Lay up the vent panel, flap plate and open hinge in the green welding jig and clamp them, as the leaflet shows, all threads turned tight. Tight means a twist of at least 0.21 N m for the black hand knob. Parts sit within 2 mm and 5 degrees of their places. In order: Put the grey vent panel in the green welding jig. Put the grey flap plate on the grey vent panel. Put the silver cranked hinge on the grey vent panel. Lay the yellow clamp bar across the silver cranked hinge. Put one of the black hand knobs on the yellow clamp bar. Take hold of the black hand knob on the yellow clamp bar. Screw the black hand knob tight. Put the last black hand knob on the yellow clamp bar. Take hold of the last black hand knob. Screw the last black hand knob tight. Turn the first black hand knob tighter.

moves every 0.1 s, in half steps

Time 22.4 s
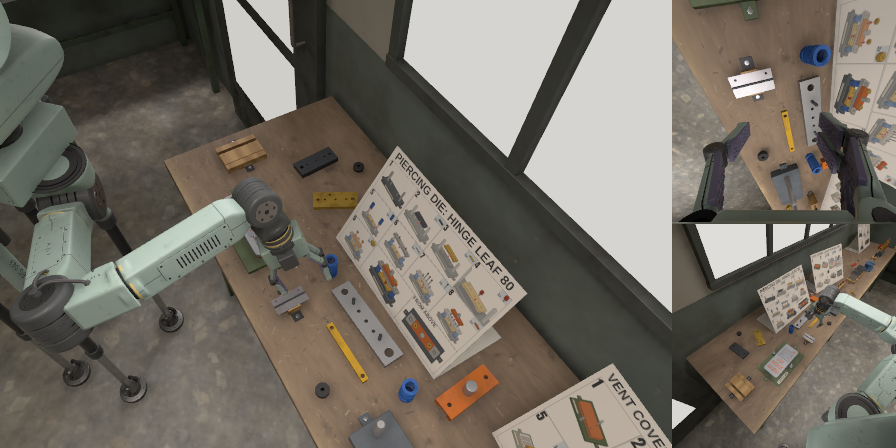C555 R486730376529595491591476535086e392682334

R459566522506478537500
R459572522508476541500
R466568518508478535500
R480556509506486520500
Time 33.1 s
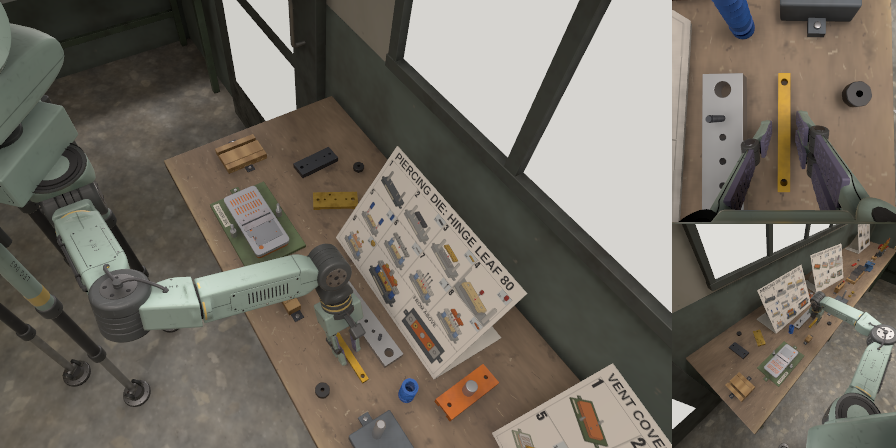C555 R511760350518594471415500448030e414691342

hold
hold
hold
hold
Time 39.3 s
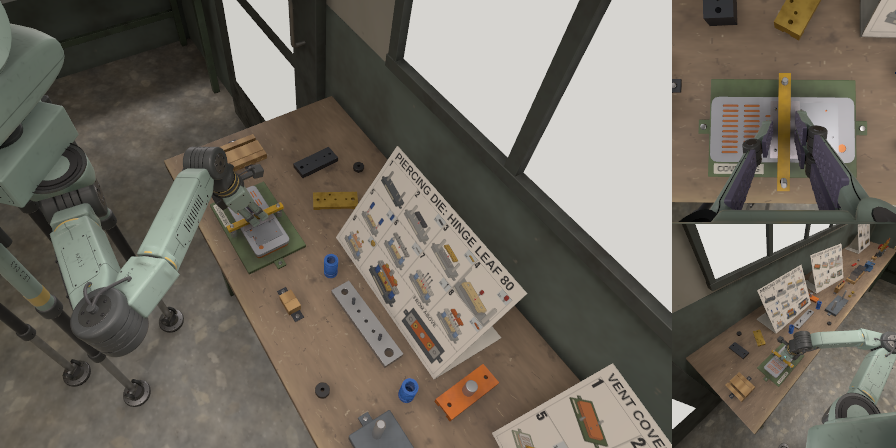C555 R454749434529594518552501414028e407696337

R501464465497502500500
R516474440494502503500
R530480417489502503500
R538484403483504503500
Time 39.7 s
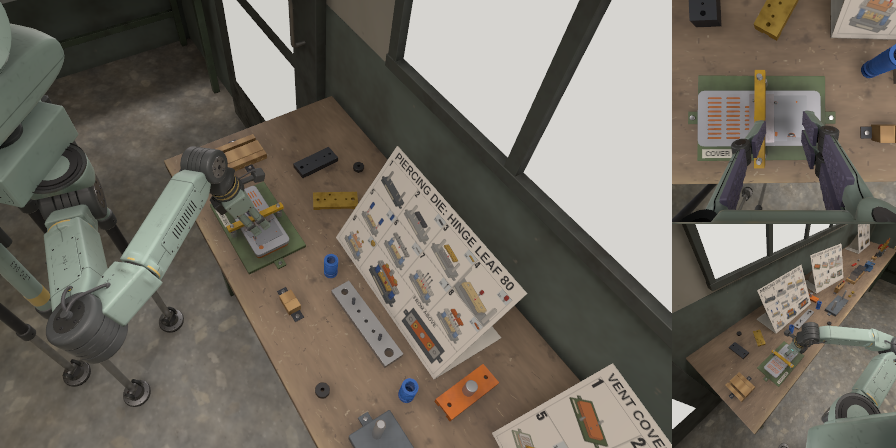C555 R457742422528595514551497414046e399695333

R540488397479506499500
R542492396476506496500
R545494396479506496500
R546496397483504495500
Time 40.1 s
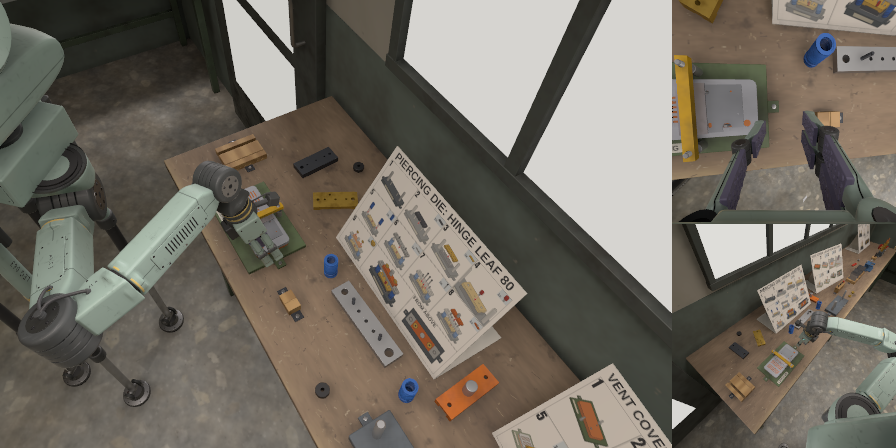C555 R466740399530595498547483413046e391691331

R545498399486502495500
R543500400489502497500
R543500400490502499500
R545502399493500499500
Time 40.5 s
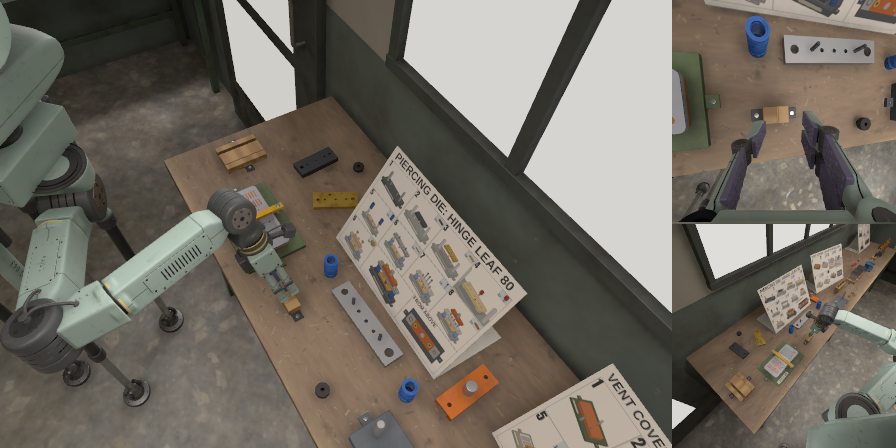C555 R476740376531594489545475414046e385692329

R545504402496500501500e494518494
R545506399497500506500
R543508403503498514500
R545508402509498522500
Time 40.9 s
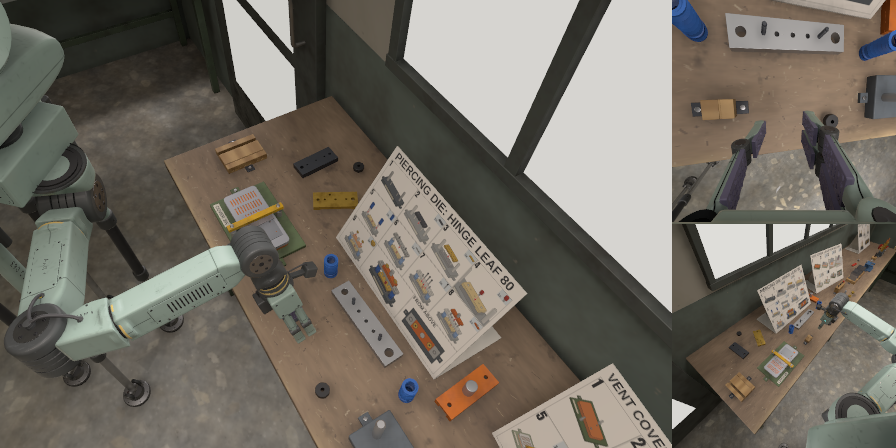C555 R485741354526596489548478415046e386695328

R545512404512498531500
R542516407512498534500
R538520417509500525500
R531526436505500515500
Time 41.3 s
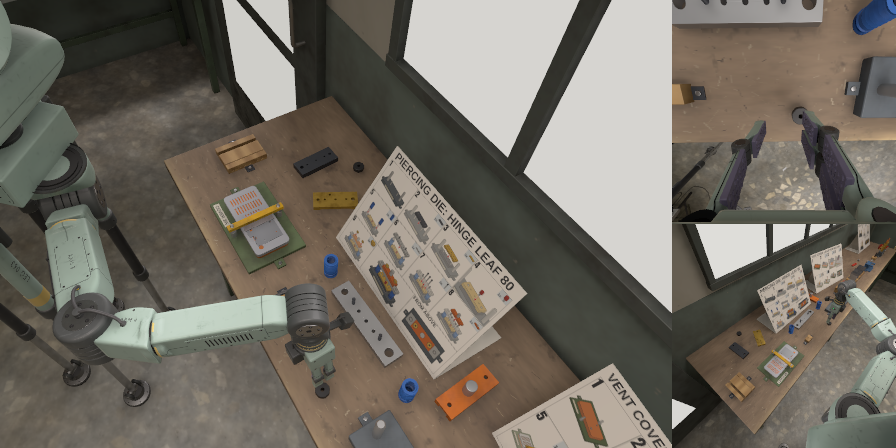C555 R495745333503600499551498414046e403697335

R519532460502500507500
R510534484
R503522497
hold
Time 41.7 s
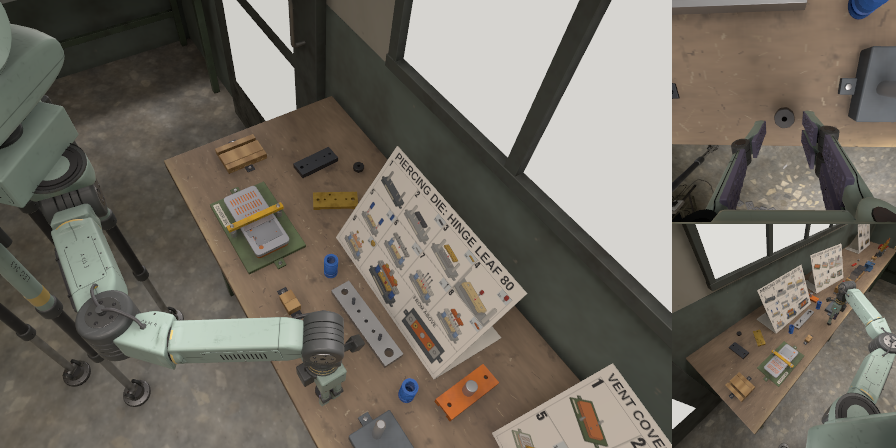C555 R497751328500600501552501414046e408700337

hold
R501500501
R501504501
R501516501
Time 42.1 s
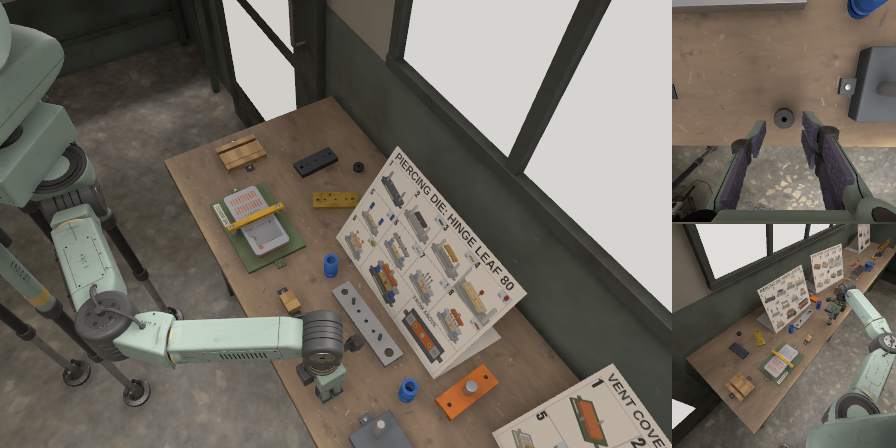C555 R497751328500600500551500414046e408700337

R500530500
R500532500
R500528500
R500522500
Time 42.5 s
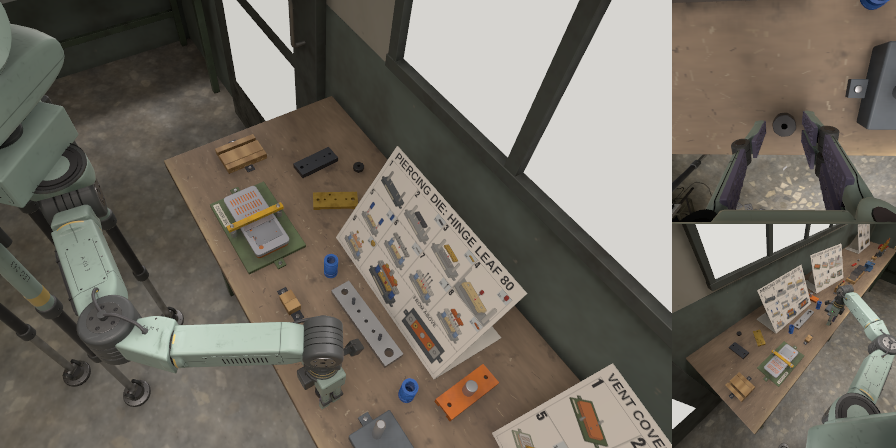C555 R497757328500600500551500414046e407703336

R500520500
R500512500
hold
hold
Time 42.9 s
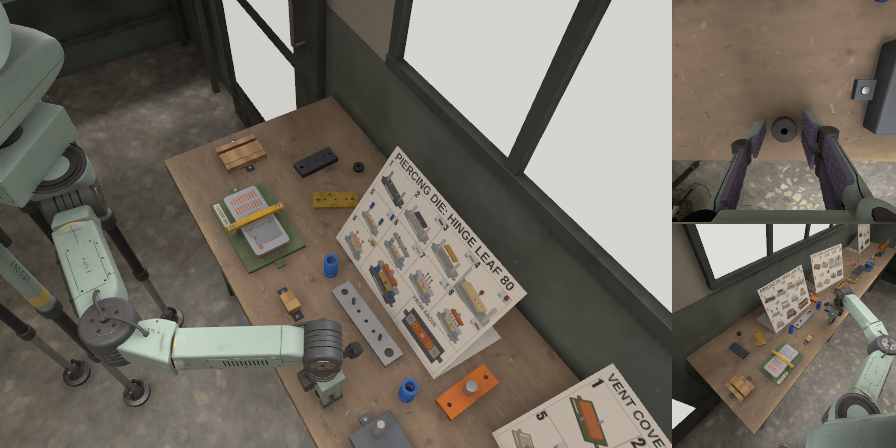C555 R497760328500600500551500414046e407704336

R500500500500500500475
hold
hold
hold
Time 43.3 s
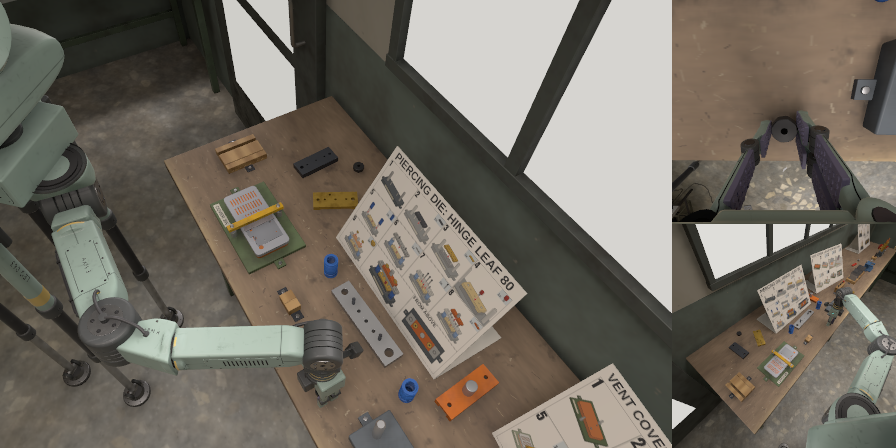C555 R497760328500600500551500414030e407704336

hold
hold
hold
hold
R499482501
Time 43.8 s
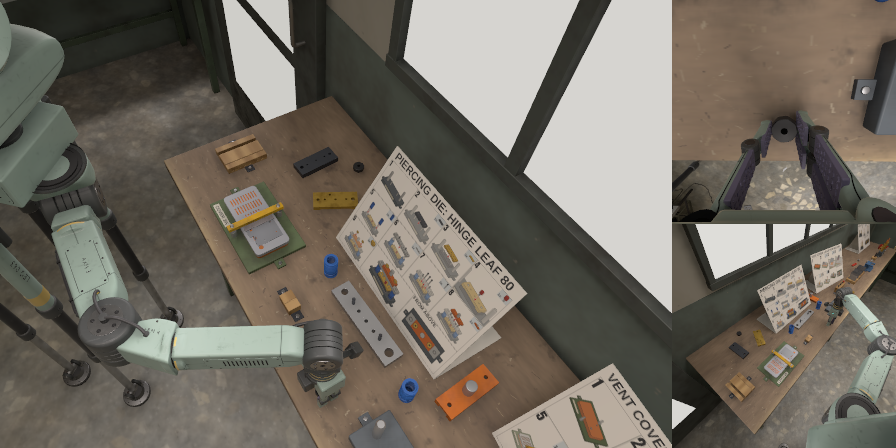C555 R497760328500600500551500414030e407704336

R496464507500498500500
R486454526496488496500
R475454546491472492500
R464456563487446485500
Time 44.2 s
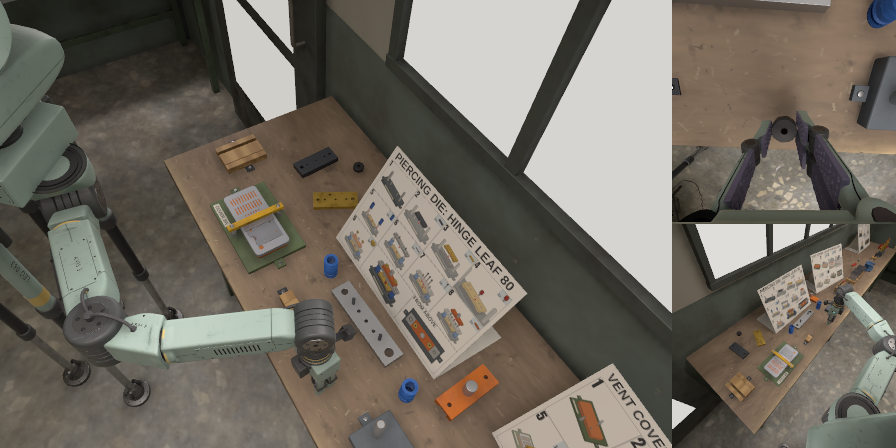C555 R494751334504600496560495420030e402699334

R456458574481420482500e423486470
R455462579476408482500e429490476
R456466580470404485500
R452470584467398491500
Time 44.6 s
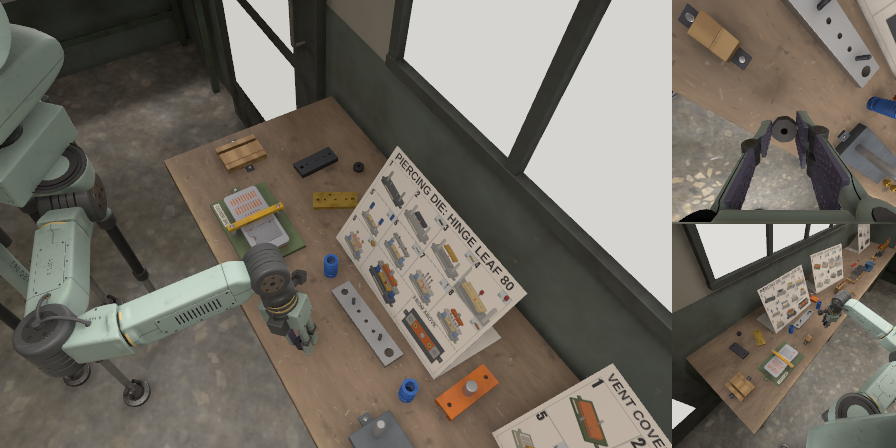C555 R485743351524596486594473477030e386696328

R452472584470400499500
R452476587473398508500
R451478589473398513500
R448480589473398516500
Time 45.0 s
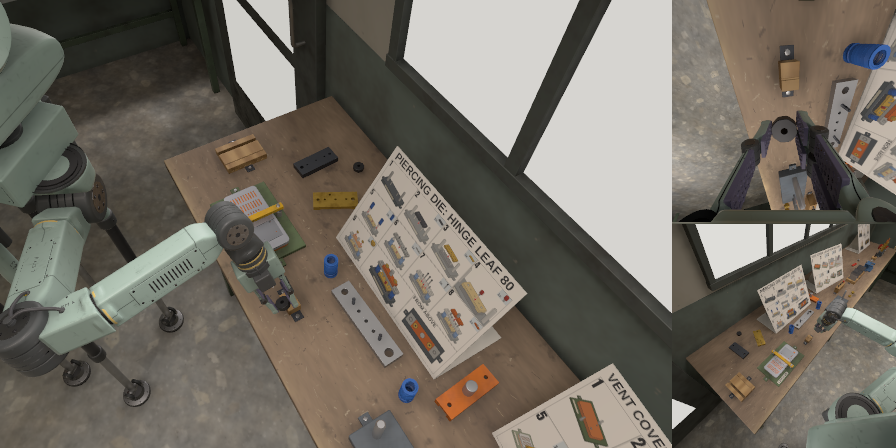C555 R474737370532594487581480555030e380691328

R448484589473400516500
R448488592475398515500e518500504
R449492593476396516500e528502505
R449496590481398520500
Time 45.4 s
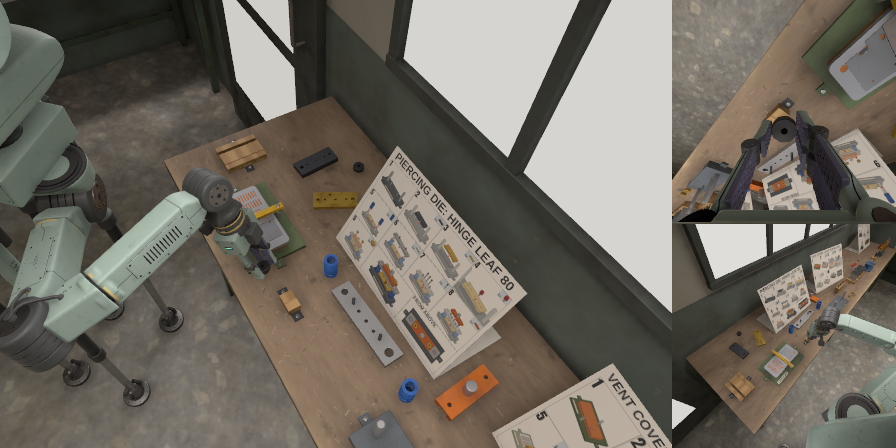C555 R462734390530595492519502598030e383690329

R449498587484400526500
R448502592488396530500
R449504590491400530500
R448510589494406530500
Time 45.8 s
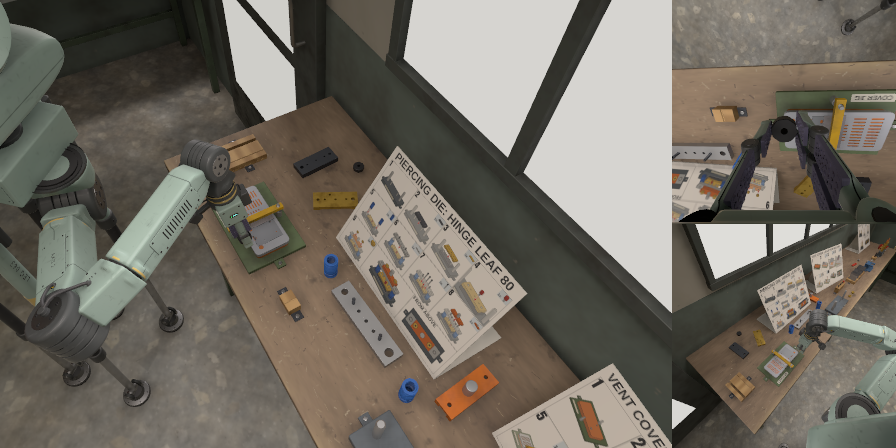C555 R450734409514599499445509583030e397690333

R449516584496418527500
R458522573499444518500
R470528552500474508500
R484534529501488504500
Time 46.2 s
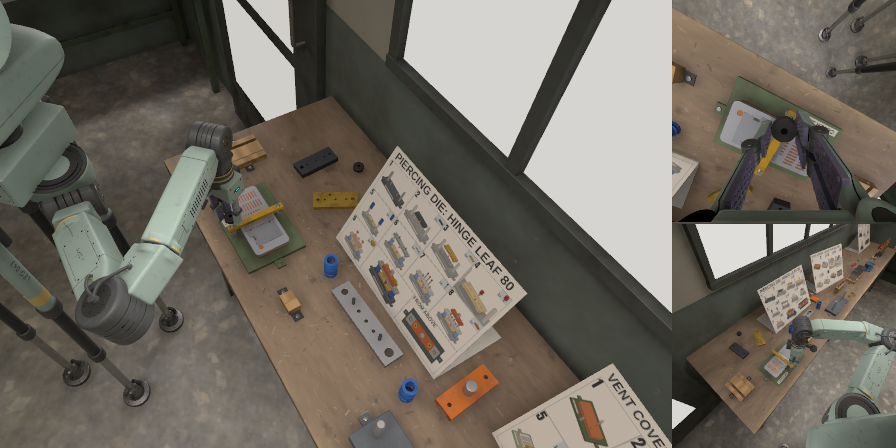C555 R441739425500600499414501552030e412692341

R496534510
R499520501
R500506500
hold
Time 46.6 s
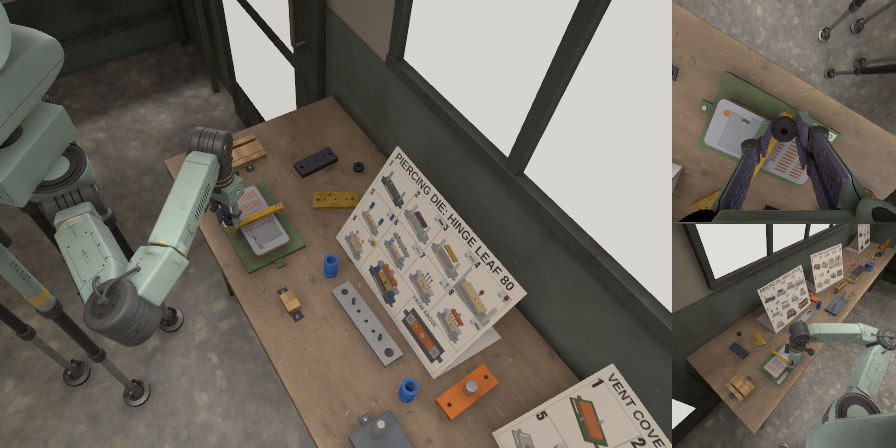C555 R440744426500600500413500550030e413695341

hold
R501506499
R501512499
R500512500
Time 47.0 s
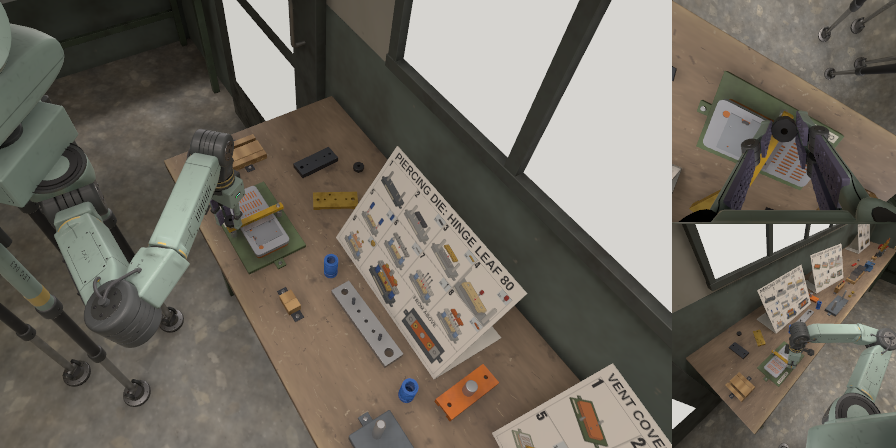C555 R440746426500600500414500550030e413696341

R500512500
hold
hold
R500504500500550500500
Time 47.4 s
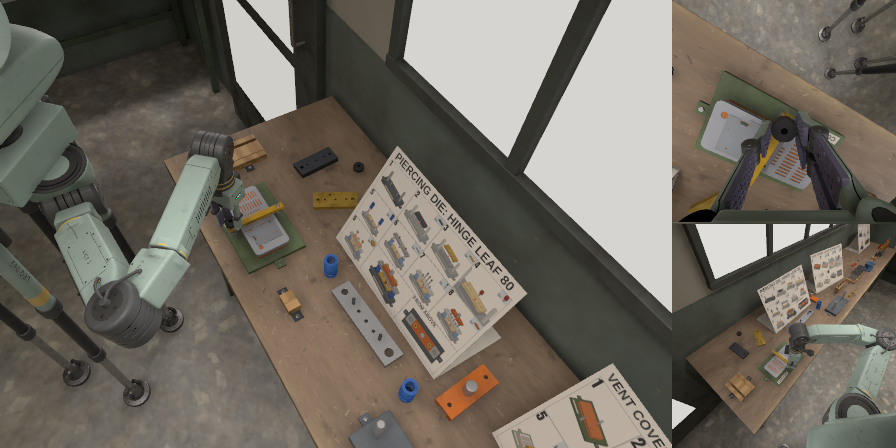C555 R440746426500600500416500555030e413696340

R500504500499598499500
R500504500499614499500e482444505
R500504500500616500500
R500504500500620500500
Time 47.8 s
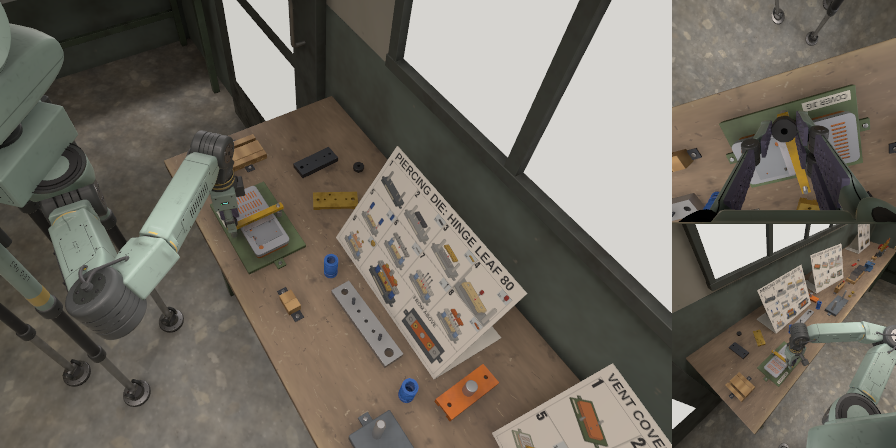C555 R440746426500600500488500599030e409686341

R501504501499620499500e494478503
R501504501499618499500
R501504501500616500500e500496503
R501504501500618500500e501502501
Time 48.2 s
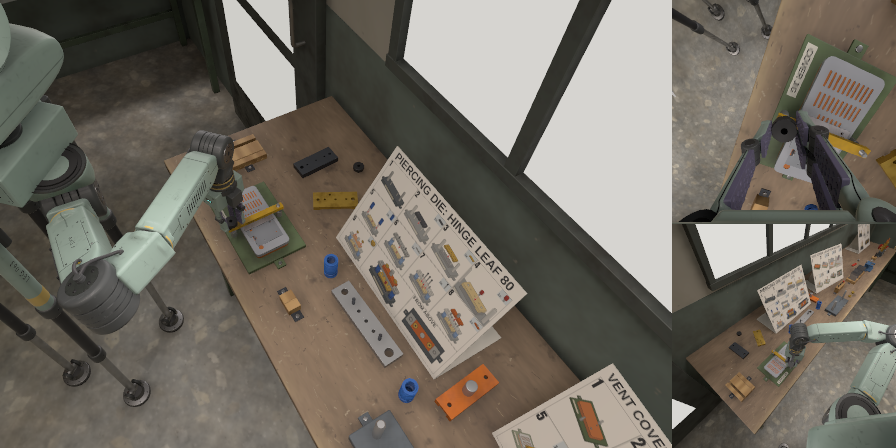C555 R440747426500600500569500572030e408682342

R501504501500618500500e506506503
R501504501500618500500e500494503
R501504501500620500500e501500501
R501504501499618499500e506504503
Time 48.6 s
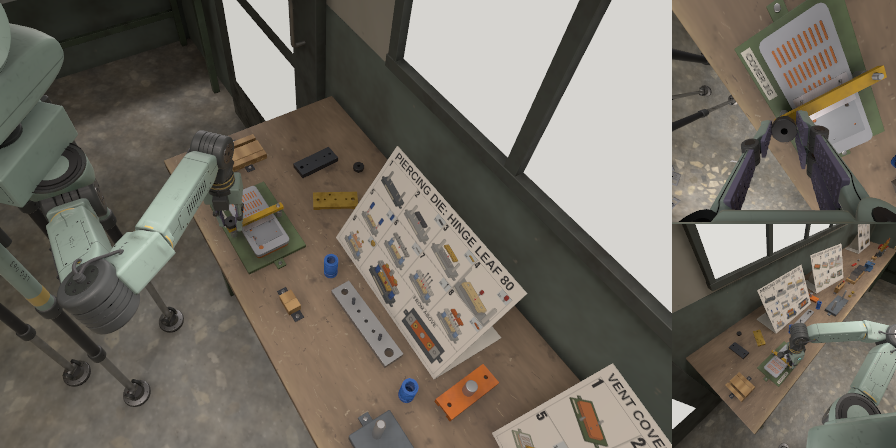C555 R440747426500600500600500491030e407682342

R501504501500618500500e503504500
R501504501500618500500e504508499
R503504500499618499500e500498500
R503504500500618500500e500502500
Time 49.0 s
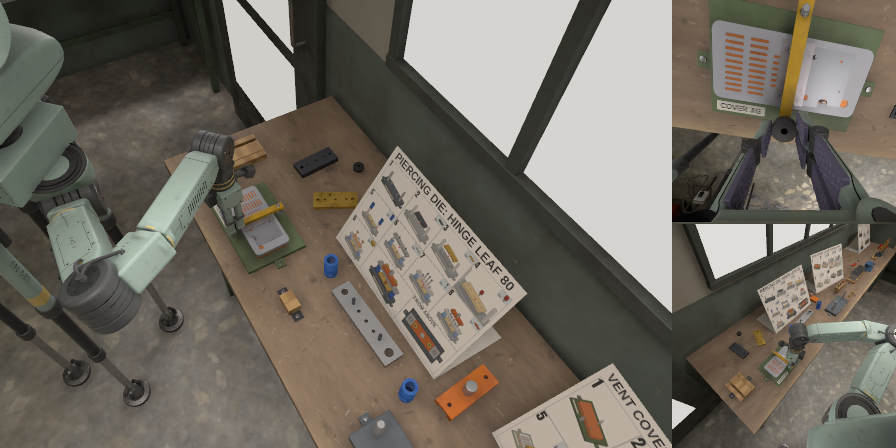C555 R440747426499600500556500417030e408682342

R503504500499616499500e500494503
R503504500499616499500e503504500
R503504500499618499500e499496499
R503504500499618499500e500500497
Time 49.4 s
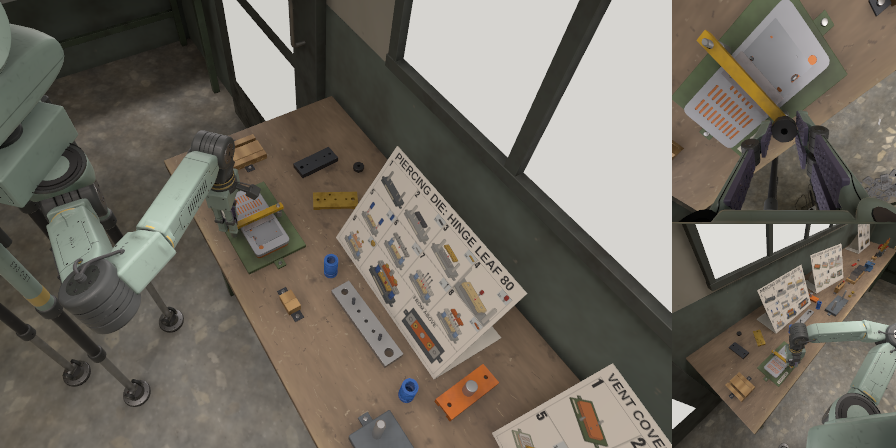C555 R440747426499600500471500404030e408682342

R501504499499618499500e500500500
R501504499499618499500e501504499
R501504499499618499500
R500504500499620499500e492474506
